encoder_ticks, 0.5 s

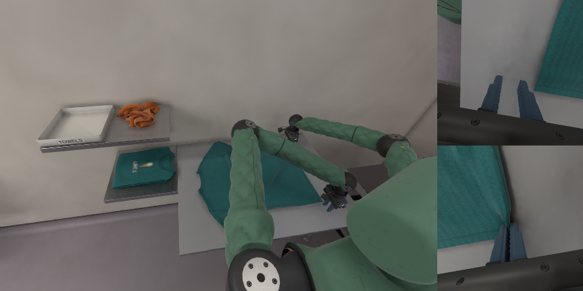R joints 84 34 -101 69 -90 74 -57, 962 -271 19, 0 0 -100, 100 4 0, 3. L joints 92 -5 -111 109 85 -70 27, 459 -286 48, 0 0 -100, 100 4 0, 26. Torso joints 700. Base. Camera -29 343 966, 73 -9 -67, -11 -99 2
3002,2433,896,2828,1023,2894,1401,3,3099,1988,790,3284,3012,1254,2353,26,700,0,0,2048

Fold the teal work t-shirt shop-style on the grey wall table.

3002,2433,896,2828,1023,2893,1400,2,3103,1993,793,3288,3016,1251,2351,26,700,0,0,2048
